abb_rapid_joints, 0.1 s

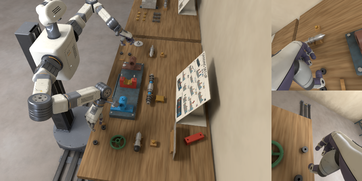R joints 129 64 -139 123 -91 107 -13, 380 -403 113, 1 1 -100, -44 -90 -1, 25, tips 15 19 125, 15 74 125, 7 44 75, -10 40 66, -21 39 60. L joints 120 85 -119 138 56 -78 77, 430 343 131, 0 -1 -100, -94 -34 0, 19, tips 17 -23 107, 17 -71 108, 6 -43 75, -10 -40 66, -21 -39 59. Torso joints 639. Base. Camera 689 -1043 1145, -9 67 -74, 99 14 0
T_ROB_R: MoveAbsJ [129.3,64.4,-138.8,123.1,-91.4,106.7,-13.0], vmax, fine, tool0;
T_ROB_R: g_MoveTo 25.2;
T_ROB_R: Set_thumb [14.8,19.0,124.5];
T_ROB_R: Set_index [15.1,74.5,125.2];
T_ROB_R: Set_middle [6.6,43.8,74.6];
T_ROB_R: Set_ring [-9.6,40.2,66.2];
T_ROB_R: Set_little [-21.4,39.0,59.8];
T_ROB_L: MoveAbsJ [119.9,85.3,-119.4,137.9,56.4,-77.8,76.5], vmax, fine, tool0;
T_ROB_L: g_MoveTo 19.1;
T_ROB_L: Set_thumb [17.0,-22.9,106.7];
T_ROB_L: Set_index [16.9,-70.6,107.9];
T_ROB_L: Set_middle [6.3,-43.4,74.6];
T_ROB_L: Set_ring [-9.8,-40.3,65.6];
T_ROB_L: Set_little [-20.9,-39.3,59.1];
Set_torso [639.5];
Set_base [0.0,0.0,0.0];

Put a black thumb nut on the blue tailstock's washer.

T_ROB_R: MoveAbsJ [124.1,72.0,-136.4,121.2,-98.6,108.7,-16.1], vmax, fine, tool0;
T_ROB_R: g_MoveTo 24.5;
T_ROB_R: Set_thumb [14.6,19.1,124.5];
T_ROB_R: Set_index [14.8,74.3,125.2];
T_ROB_R: Set_middle [6.1,43.8,74.7];
T_ROB_R: Set_ring [-10.1,40.2,66.3];
T_ROB_R: Set_little [-21.1,39.7,59.9];
T_ROB_L: MoveAbsJ [119.9,85.2,-119.3,137.8,56.5,-77.9,76.4], vmax, fine, tool0;
T_ROB_L: g_MoveTo 19.3;
T_ROB_L: Set_thumb [16.9,-22.9,106.9];
T_ROB_L: Set_index [16.7,-70.7,108.0];
T_ROB_L: Set_middle [6.3,-43.5,73.8];
T_ROB_L: Set_ring [-9.9,-40.1,65.5];
T_ROB_L: Set_little [-20.6,-39.3,59.1];
